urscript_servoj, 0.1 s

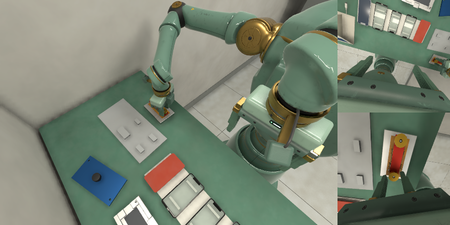R joints 30 87 -32 125 109 -97 137, 365 -406 56, 0 0 -100, -95 -33 0, 35. L joints 136 3 -94 87 160 -110 118, 409 -52 326, 0 0 -100, 0 -100 0, 110. Torso joints 260. Base. Camera 629 -62 657, -37 -44 -82, -72 69 -5
servoj([0.5187, 1.5232, -0.5641, 2.1824, 1.9063, -1.6883, 2.3975]) # right
rq_move(173) # right
servoj([2.3717, 0.0577, -1.6418, 1.5142, 2.8009, -1.9216, 2.0586]) # left
rq_move(0) # left
set_torso([0.260])
set_base([0.000, 0.000, 0.0000])

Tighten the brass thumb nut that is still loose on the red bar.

servoj([0.5709, 1.5551, -0.5226, 2.2022, 2.0182, -1.7681, 2.4292]) # right
set_base([0.000, 0.000, 0.0001])
